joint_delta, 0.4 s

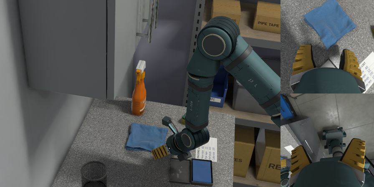R joints -43 37 -10 104 -14 52 44, 459 75 248, 0 0 -100, 0 -100 0, 87. L joints 75 27 -10 137 -30 -43 0, 165 583 43, 37 50 -78, 80 -59 0, 67. Torso joints 186. Camera -905 384 1058, 78 22 -59, 31 -95 5

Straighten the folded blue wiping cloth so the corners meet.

L415509494522753470490499
